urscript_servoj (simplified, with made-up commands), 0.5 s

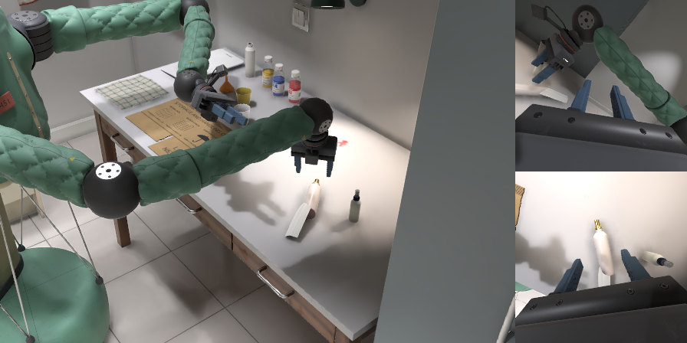R joints 86 17 -83 65 95 -80 138, 977 44 121, 1 30 -95, 100 -2 1, 70. L joints 87 48 -92 126 -4 -40 -62, 776 12 267, 78 -62 -4, -54 -71 45, 36. Torso joints 529. Camera 1090 -1217 1014, -17 80 -58, 98 21 1
right: servoj([1.5049, 0.2909, -1.4420, 1.1260, 1.6565, -1.3996, 2.4046])
right: rq_move(92)
left: servoj([1.5232, 0.8340, -1.6135, 2.1906, -0.0679, -0.6913, -1.0876])
left: rq_move(171)
set_torso([0.529])

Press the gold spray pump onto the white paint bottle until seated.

halt
